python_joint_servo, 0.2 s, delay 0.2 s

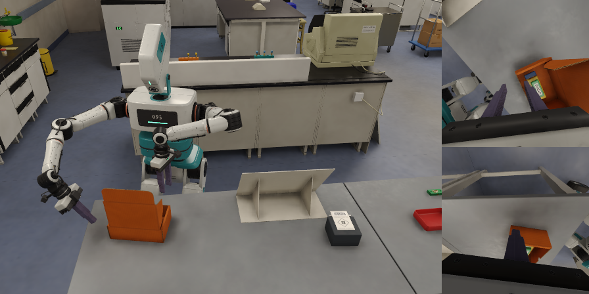R joints 92 35 -106 57 -48 72 -82, 585 -181 97, -5 52 -85, -100 -8 0, 0. L joints 115 30 -106 110 -74 80 -27, 414 104 182, 6 2 -100, 97 -22 6, 49. Torso joints 308. Base. Camera 1526 520 1164, -83 -12 -55, -15 99 1
right.servo_j([1.604, 0.612, -1.855, 1.001, -0.842, 1.248, -1.433])
right.gripper.move(0.000)
left.servo_j([2.013, 0.530, -1.858, 1.927, -1.297, 1.398, -0.471])
left.gripper.move(0.049)
torso.move(0.308)
base.move(0.000, 0.000, 0.000)

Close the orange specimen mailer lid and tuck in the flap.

right.servo_j([1.445, 0.325, -1.754, 0.556, -0.747, 1.322, -1.619])
left.servo_j([2.075, 0.354, -1.726, 1.765, -1.249, 1.506, -0.813])
